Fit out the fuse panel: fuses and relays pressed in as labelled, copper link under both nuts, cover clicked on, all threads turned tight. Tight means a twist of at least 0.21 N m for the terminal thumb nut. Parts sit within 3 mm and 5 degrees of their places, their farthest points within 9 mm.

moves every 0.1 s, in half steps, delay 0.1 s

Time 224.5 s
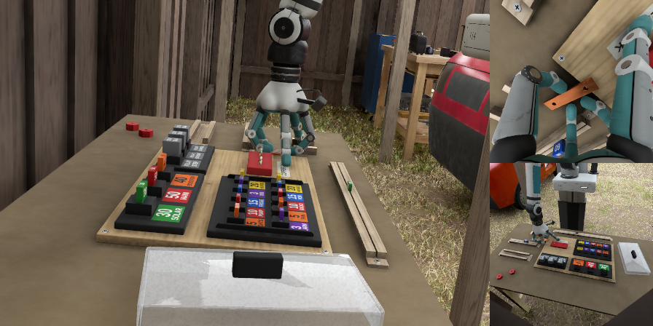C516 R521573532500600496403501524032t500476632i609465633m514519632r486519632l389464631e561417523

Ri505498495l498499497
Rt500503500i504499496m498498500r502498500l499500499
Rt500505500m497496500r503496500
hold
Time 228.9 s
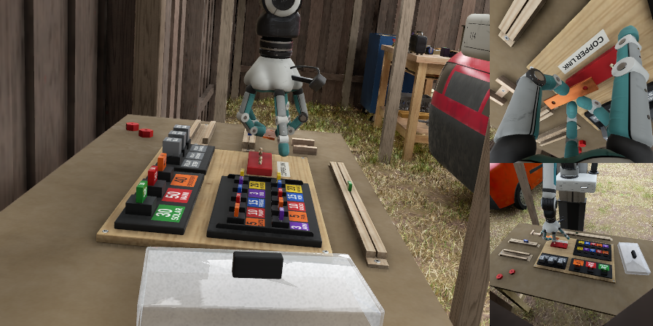C516 R513559508502600508400502508019t500481633i600468640m509514632r490515632l406469644e565409504

R485500446507490499500
R487506456
R493520473
R497522489
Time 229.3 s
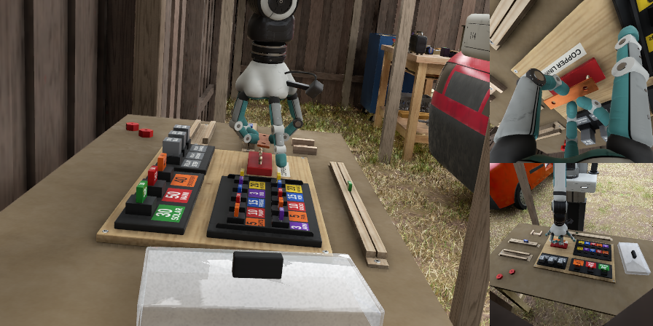C516 R510561499503599511400502504019t500481633i600468640m509514632r490515632l406469644e562412497

R501512499m500495498r498492497
hold
R503498503
hold
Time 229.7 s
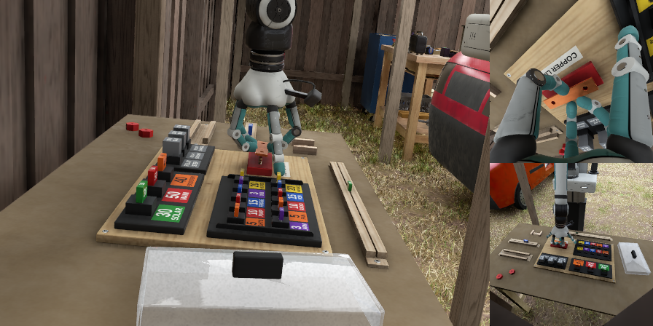C516 R510563499503599511400502504020t500481633i600468640m509514632r490515632l406469644e561414497

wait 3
R499502504500496497500
R496504504500496494500
R497504503m501495498r497491497
R501504501
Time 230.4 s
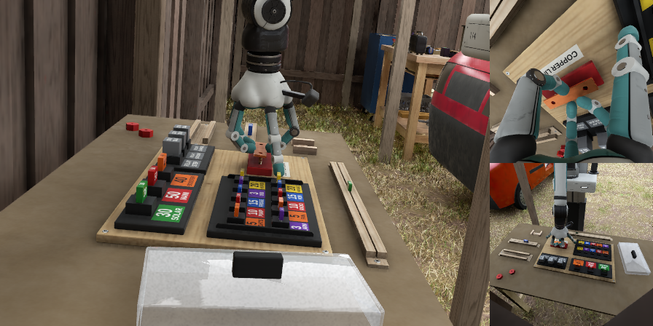C516 R509564499505599511400505502020t500481633i600468640m509514632r490515632l406469644e560415497

R504502501500498500500
R503500503
R501502501
hold
